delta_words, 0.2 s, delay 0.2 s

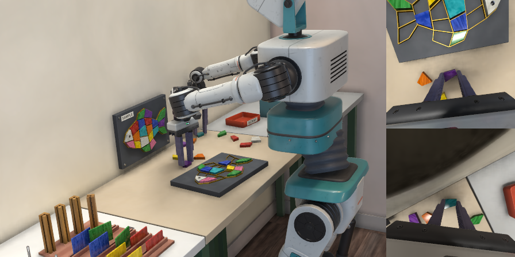R -25 729 2265, -5 99 10, 93 1 38, 34. L -83 729 1914, 0 100 0, -64 0 -77, 41. Base. Camera 751, -2 30 95, 100 8 0

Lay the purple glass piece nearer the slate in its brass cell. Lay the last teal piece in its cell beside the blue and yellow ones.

R right 1 up 21 tipaway 0 close 6 L right 21 up 32 near 5 cw 1 close 5 B500500500
